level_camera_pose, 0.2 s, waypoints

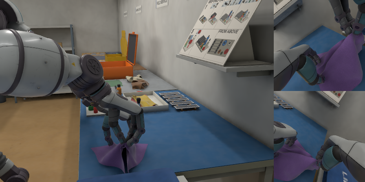R -38 341 728, 1 100 1, 98 -1 21, 0, tips 21 47 152, 30 65 154, 6 65 154. L -73 421 892, 1 100 0, -98 1 -20, 51, tips 21 -22 154, 30 -93 155, 6 -94 155. Base. Camera 455, 0 25 97, 100 2 0
R490585432501600501598499521000t500500500i500500500m500500500 L482605473501600500402501480051t500500500i500500500m500500500 B500500500

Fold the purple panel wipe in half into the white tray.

Rt501505498i500496498m500500499 L481607473501600500402501480051i500499500
